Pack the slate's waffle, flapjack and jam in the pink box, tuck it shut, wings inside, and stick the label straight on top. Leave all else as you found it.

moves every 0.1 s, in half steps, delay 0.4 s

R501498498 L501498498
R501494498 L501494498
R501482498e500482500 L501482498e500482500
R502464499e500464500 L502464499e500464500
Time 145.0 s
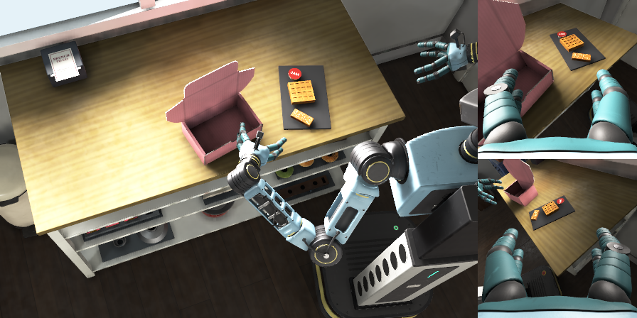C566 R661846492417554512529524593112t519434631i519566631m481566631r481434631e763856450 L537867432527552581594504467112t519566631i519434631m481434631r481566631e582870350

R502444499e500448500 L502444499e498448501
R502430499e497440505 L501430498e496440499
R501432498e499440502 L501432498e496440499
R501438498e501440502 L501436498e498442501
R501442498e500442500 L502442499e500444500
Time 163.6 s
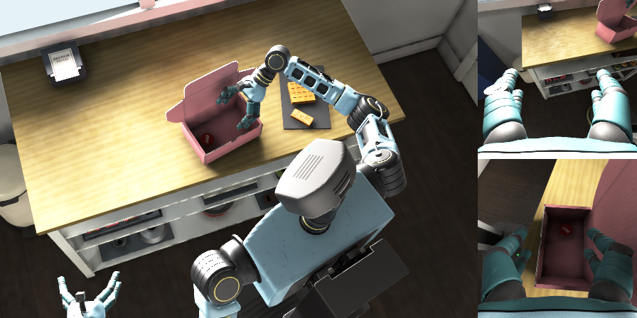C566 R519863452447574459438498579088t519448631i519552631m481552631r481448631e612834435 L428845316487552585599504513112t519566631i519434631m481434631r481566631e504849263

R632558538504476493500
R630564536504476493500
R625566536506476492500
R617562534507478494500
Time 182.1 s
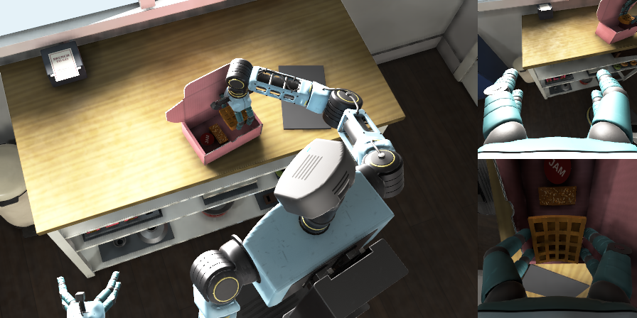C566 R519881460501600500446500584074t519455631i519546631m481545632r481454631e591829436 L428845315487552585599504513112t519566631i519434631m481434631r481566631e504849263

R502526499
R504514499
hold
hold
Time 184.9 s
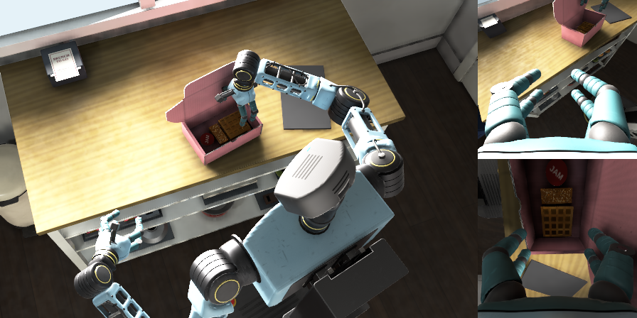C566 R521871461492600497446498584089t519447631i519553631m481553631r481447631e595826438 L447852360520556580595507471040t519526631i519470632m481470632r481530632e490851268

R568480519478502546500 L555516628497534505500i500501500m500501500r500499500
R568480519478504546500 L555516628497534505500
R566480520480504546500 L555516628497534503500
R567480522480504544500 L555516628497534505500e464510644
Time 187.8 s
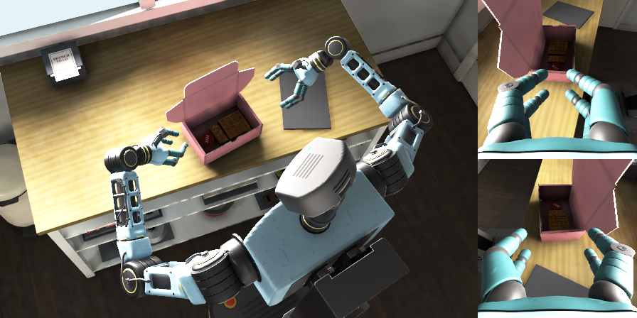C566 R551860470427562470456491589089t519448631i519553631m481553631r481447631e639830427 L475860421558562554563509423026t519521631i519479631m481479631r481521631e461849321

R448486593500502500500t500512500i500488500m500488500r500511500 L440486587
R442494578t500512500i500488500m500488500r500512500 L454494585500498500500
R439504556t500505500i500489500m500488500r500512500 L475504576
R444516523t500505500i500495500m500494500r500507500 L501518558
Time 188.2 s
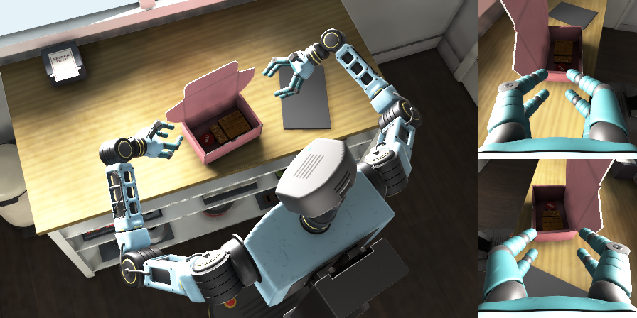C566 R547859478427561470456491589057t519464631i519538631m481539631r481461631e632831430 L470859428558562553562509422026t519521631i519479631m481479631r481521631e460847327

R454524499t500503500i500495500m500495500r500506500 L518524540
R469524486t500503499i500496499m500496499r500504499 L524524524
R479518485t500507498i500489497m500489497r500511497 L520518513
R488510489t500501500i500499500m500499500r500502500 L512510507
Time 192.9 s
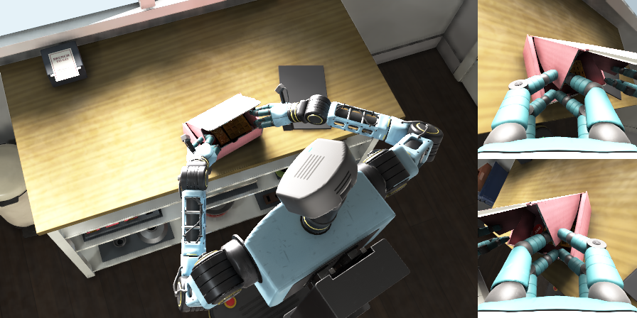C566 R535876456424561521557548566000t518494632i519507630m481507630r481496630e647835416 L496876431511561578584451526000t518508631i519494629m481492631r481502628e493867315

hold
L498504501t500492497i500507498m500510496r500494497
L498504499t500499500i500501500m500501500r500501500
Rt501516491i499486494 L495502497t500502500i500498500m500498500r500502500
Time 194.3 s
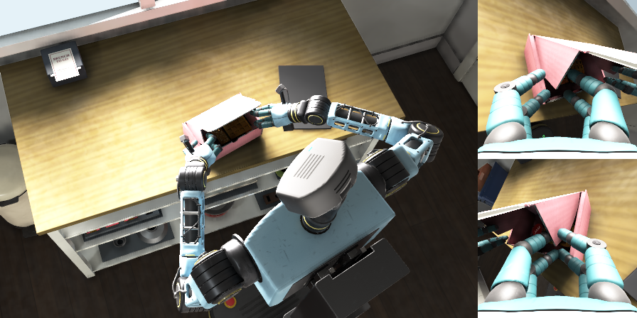C566 R535877456424561521557549566000t518494632i519507630m481507630r481496630e647835416 L495875429512561578584451525032t519522631i519474631m481480631r481519631e492866314

L484468459510530534500
L479468471511532536500
L474468476511532536500
L473470481511532536500
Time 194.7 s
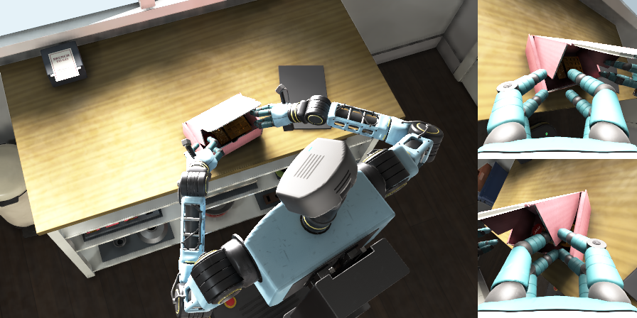C566 R535877456424561521557549566000t518494632i519507630m481507630r481496630e647835416 L496870423511561579587456522029t519522631i519477631m481477631r481522631e491866309

Rt500517491i499487495 L473470481511532536500
L473468481511532536500
L476468482511532536500
L486470488511532536500
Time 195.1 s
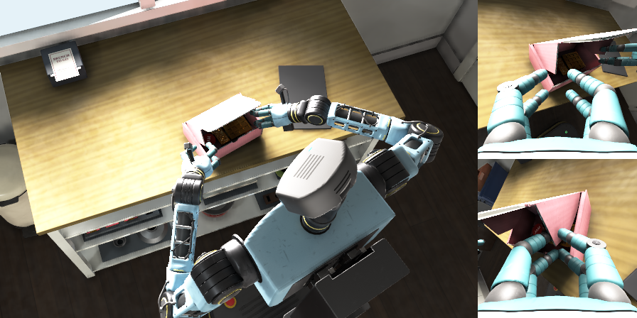C566 R535877456424561521557549566000t518493632i519508630m481507630r481496630e647835416 L494865418513559580596473504028t519522631i519478631m481478631r481522631e482863303

L494472493511532536500
L506472500511532536500
Ri499487495 L511472503511532536500
Ri499487495 L516472506511532536500
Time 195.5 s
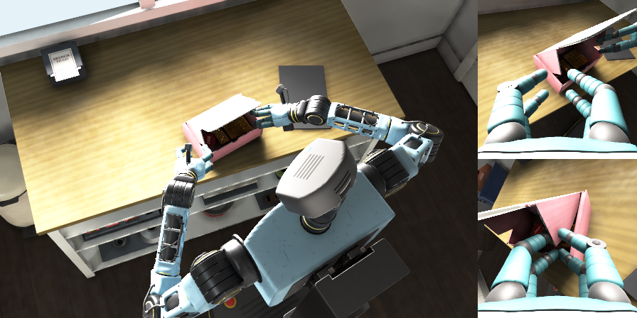C566 R535877456424561521557549566000t518494632i519508630m481507630r481496630e647835416 L489860415516557581599493486028t519522631i519478631m481478631r481522631e473858300

Rt501517490i499487495 L517472507513532536500
Ri499487495 L519474507513534536500
Ri499487495 L519474507511534536500
Ri499487495 L519472507511532536500
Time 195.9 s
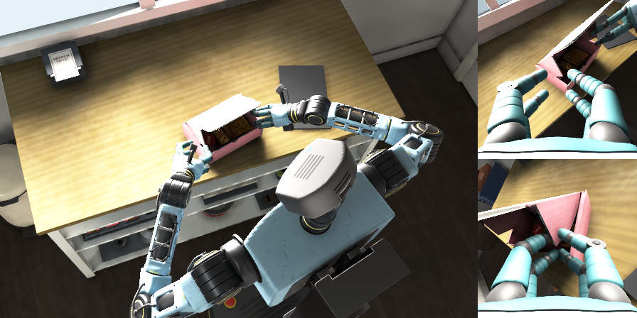C566 R535877456424561521557549566000t518494632i519508630m481507630r481496630e647835416 L490856415519555581594514469028t519522631i519478631m481478631r481522631e466854300

Ri499487495 L519472507511532536500
Ri499487495 L519472507511532536500
Ri498487495 L519472507511532536500
Ri498487495 L521474508511532536500
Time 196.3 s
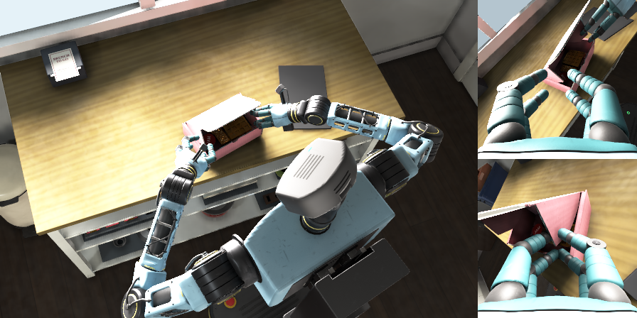C566 R535877456424561521557549566000t519494632i519508630m481507630r481496630e647835416 L492852416522554581582535455028t519522631i519478631m481478631r481522631e462851303

Ri498487495 L522478510513532536500
Ri498488495 L529486519513532536500
Ri498488495 L538494528511532536500
Ri498488496 L544502537511532536500
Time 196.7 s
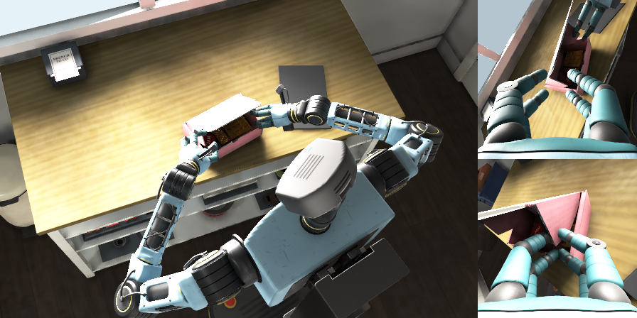C566 R535877456424561521557549566000t519494632i519508630m481507630r481496630e647835416 L495847417525554580564553444028t519522631i519478631m481478631r481522631e458848307

Ri498488496 L548508542511532536500
Rt500517490i498488496 L550514548510530534500
Ri499487495 L548516550509526531500
Ri499487495 L540516544507520523500
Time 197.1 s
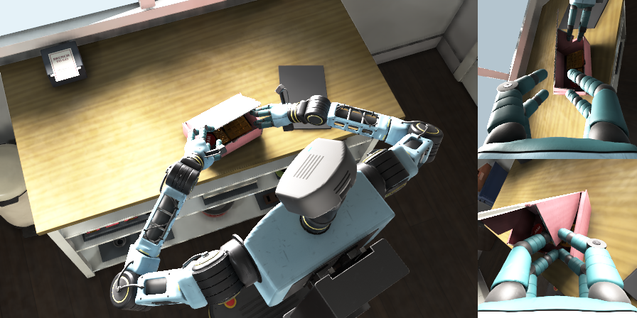C566 R535877455424561521557549566000t519494631i519508630m481507630r481496630e647835416 L500845420528554579542567439028t519522631i519478631m481478631r481522631e456846312

Ri499487495 L529512533505514515500
Ri499487496 L516508518503508510500
Ri499488496
Rt501518490i498487496
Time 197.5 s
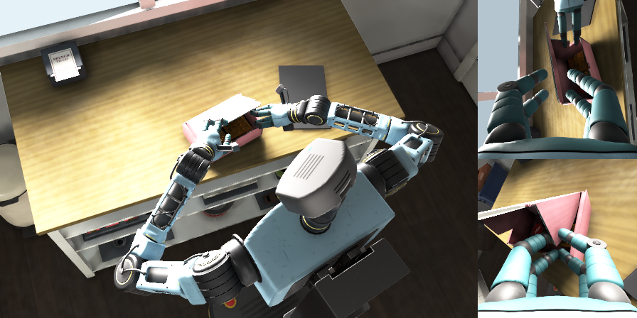C566 R535877456424561521557549566000t518494631i519508630m481507630r481496630e647835416 L507847428530556577518576438028t519522631i519478631m481478631r481522631e457846323

Ri498487495
Ri498487495
Ri498487495
Rt500509496i499494498m500491496r500507496 L501500498t500495500i500505500m500505500r500496500
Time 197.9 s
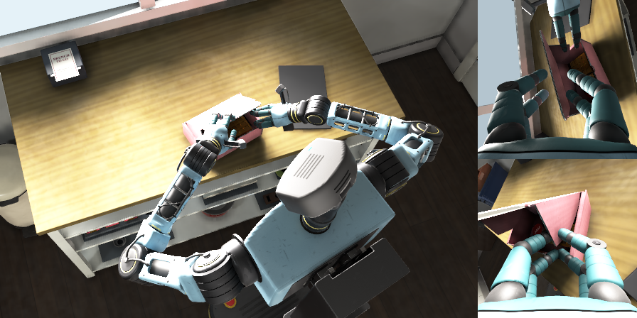C566 R535877456424561521557549566000t518494631i519508630m481507630r481496630e648835416 L511849432531556577508579439028t519522631i519478631m481478631r481522631e459846328

R500500500t499500500i500500501m500499500r500499500 L503502497502502499500
R502500501t500498500i500502500m500502500r500498500 L505504494t500495500i500505500m500505500r500496500
Rt500496499i500505500m500504500r500497500 Lt500495500i500505500m500505500r500496500
R504496501t501489499i500511500m500510500r500491500 Lt500495500i500505500m500505500r500496500
R504494501t500477499i500526500m500522500r500478501 Lt500495500i500505500m500501500r500496500
R506488500t500470499i500540498m500532500r500467501 Lt500495500i500505500r500496501
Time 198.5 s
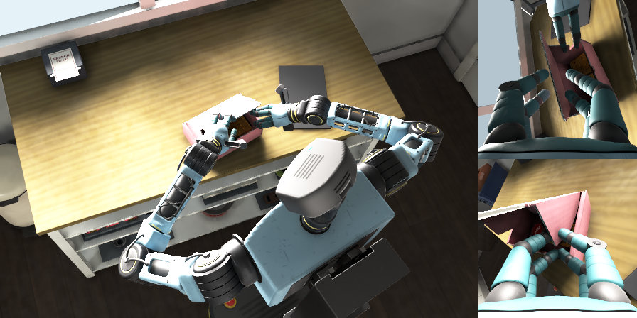C566 R535877456424561521557549566000t518493632i519508630m481507631r481495630e648835416 L511849432531556577508579439022t519519631i519481631m481481631r481520631e459846328

R509484502500498500500t500474500i500533499m500536500r500469501 Lt500495500i500505500r500496501
R516480497i500515500m500535499 Lt500495500i500505500r500496500
R522476491t500493500i500502501m500532497 Lt500494500i500505500r500494500
R537472485502494499500m500527496 Li500505500r500494500
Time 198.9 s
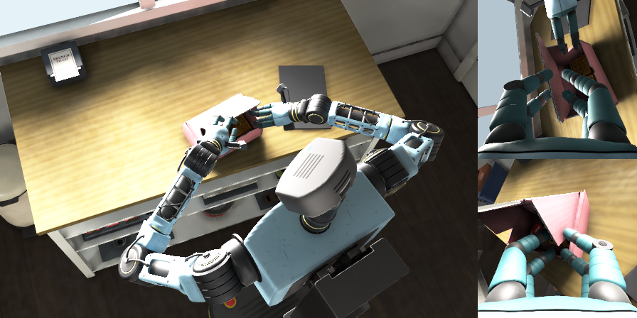C566 R535877456424561521557549566023t519481631i519520631m481515631r481485630e648834416 L512849432532556577508579439010t519513631i519486631m481484632r481515631e459846327

R557466483504488499500m500521495 Li500504500r500495500
R575464505504482499500m500513496 L503502495t500498499i500502499m500503499r500498499
R582466542506476498500i500499500m500501500 L505506490502500499500t500495498i500506497m500507498r500496498
R567462578508472500500m500488503 L511518480504502501500r500497498
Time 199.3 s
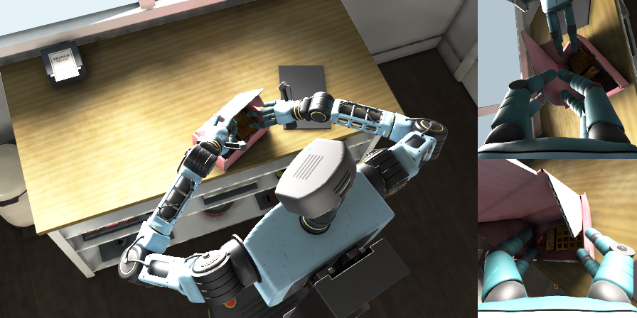C566 R537874456424561520557549566076t519455631i519548631m481544631r481456632e650831417 L512849432532556577508579439000t519507631i519492631m481483632r481511631e459846327

R538456599511464501500m500485504 L516534470508504500500m500508498r500497499
R497452595511458501500m500488503 L520550463511506501500r500498499
R456454578511454501500m500493501 L521560458510506499500
R419462556513452500500 L519570459510506499500
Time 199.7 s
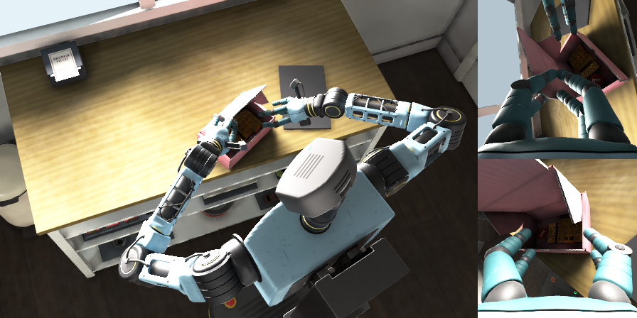C566 R547869456423562515552548571075t519454631i519546631m481562627r481455631e657815418 L512849431532556577508579440000t519506632i519493632m481483632r481506631e459846327

R388478531513454500500 L518576461510506499500t500496498
R370494505512456498500 L515580466511506501500i500505498
R363508482512462498500 L516582470507506502500t500497498i500504498m500513496
R362518466512466498500 L513582475506506505500
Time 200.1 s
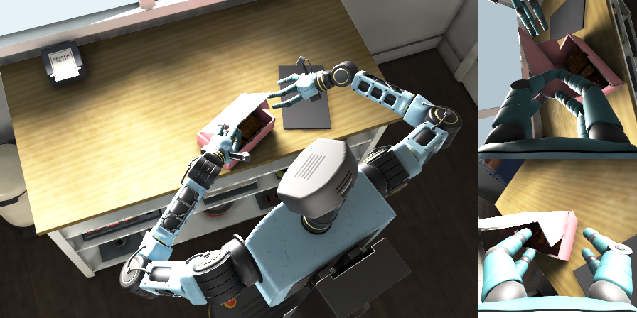C566 R551862471421561502536544583075t519454631i519546631m481548631r481455631e652822421 L516855427534551579505583444000t519505632i519493631m481481632r481503629e460849320

R363524455510468499500 L511580480502504508500i500503498
R363526453510468499500r500499499 L508572485501504510500i500503498
R362530451508468500500 L505556490498502509500
R370540449508470498500m500494501r500498499 L503542495
